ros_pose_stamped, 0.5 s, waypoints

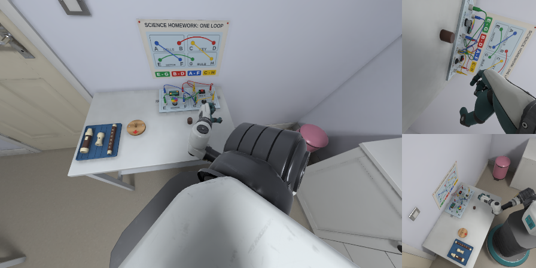R 249 -456 121, -28 -87 -41, 95 -31 1, 39, tips 15 9 115, 16 83 116, 6 43 75, -10 40 66, -21 39 60. Base. Head -52 57. Camera 74 -59 640, 26 -43 -86, -78 -62 7
pose: {position: {x: 0.2486, y: -0.4565, z: 0.1211}, orientation: {x: 0.682, y: 0.492, z: -0.435, w: 0.321}}
gripper: {position: 0.0391}
thumb: {thumb_x: 0.0152, thumb_y: 0.0094, thumb_z: 0.1153}
index: {index_x: 0.0155, index_y: 0.0834, index_z: 0.1157}
middle: {middle_x: 0.0060, middle_y: 0.0435, middle_z: 0.0745}
ring: {ring_x: -0.0098, ring_y: 0.0399, ring_z: 0.0661}
little: {little_x: -0.0213, little_y: 0.0392, little_z: 0.0596}
base: {forward: 0.0000, left: 0.0000, turn_left: 0.000}
head: {pan: -0.906, tilt: 0.991}

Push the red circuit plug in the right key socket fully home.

finished: true
